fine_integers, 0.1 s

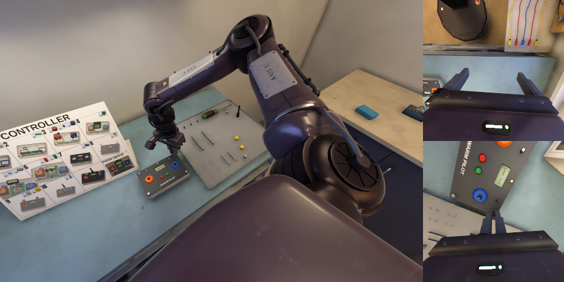R 503 -234 65, 0 0 -100, 94 33 0, 7. L 337 279 232, 0 0 -100, 24 97 0, 110. Base. Head -46 52. Camera 108 -54 650, 43 -45 -78, -72 -70 0
50345,-23382,6538,18127,25611,-43,733,33740,27918,23203,-3827,-31151,-9,11000,0,0,0,-7999,9000

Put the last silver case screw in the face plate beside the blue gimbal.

50515,-23555,6075,18169,25579,-32,28,33754,27903,23201,-3826,-31152,8,11000,0,-9,3,-7995,9001
